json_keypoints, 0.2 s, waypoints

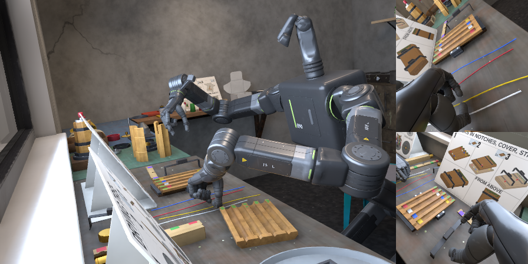R 506 -243 152, -18 38 -91, 90 43 0, 35, tips 15 12 124, 15 81 125, 6 43 74, -10 40 66, -21 39 59. L 538 186 4, 2 -6 -100, -26 96 -6, 4, tips 18 -33 107, 18 -61 108, 6 -44 75, -10 -40 66, -21 -39 60. Base. Camera 793 1083 390, -26 -95 -18, -95 28 -12
{"right": {"points": [527.5, -289.0, 261.0, 481.3, -255.0, 152.0, 531.0, -231.6, 152.1], "thumb": [15.2, 12.2, 124.1], "index": [15.3, 80.9, 125.4], "middle": [6.4, 43.3, 74.5], "ring": [-9.8, 40.3, 66.1], "little": [-21.3, 38.7, 59.3]}, "left": {"points": [535.5, 193.4, 123.9, 534.9, 198.0, 3.4, 541.1, 174.4, 4.9], "thumb": [17.6, -32.9, 106.5], "index": [18.0, -60.8, 107.6], "middle": [6.5, -43.8, 74.5], "ring": [-9.8, -40.1, 66.2], "little": [-21.5, -39.1, 59.8]}, "base": [0.0, 0.0, 0.000]}

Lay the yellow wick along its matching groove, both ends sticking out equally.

{"right": {"points": [526.8, -289.2, 261.1, 480.9, -254.9, 152.1, 531.1, -232.1, 152.1], "thumb": [15.2, 12.2, 124.5], "index": [15.3, 81.1, 125.4], "middle": [6.4, 43.3, 74.6], "ring": [-9.9, 40.4, 66.5], "little": [-21.2, 38.7, 59.7]}, "left": {"points": [533.4, 192.8, 112.9, 534.3, 198.7, -7.6, 540.6, 174.8, -6.2], "thumb": [17.4, -32.4, 106.0], "index": [18.2, -60.9, 107.4], "middle": [6.4, -42.9, 74.1], "ring": [-9.9, -40.0, 65.5], "little": [-21.2, -38.4, 59.6]}, "base": [0.1, -0.3, 0.000]}
